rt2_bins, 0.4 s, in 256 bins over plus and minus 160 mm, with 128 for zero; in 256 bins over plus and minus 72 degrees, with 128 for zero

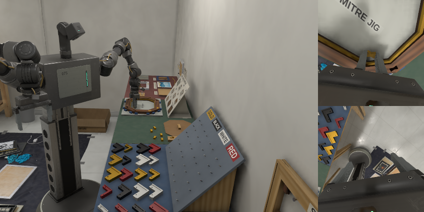R 451 -376 1170, 0 0 -100, 0 -100 0, 110. L -17 625 839, 0 1 -100, 92 -40 -1, 23. Base. Camera 1445 -760 1643, -61 70 -37, 74 67 5

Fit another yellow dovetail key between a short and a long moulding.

0 127 130 129 128 128 128 0 127 131 124 127 128 128 210 128 128 128
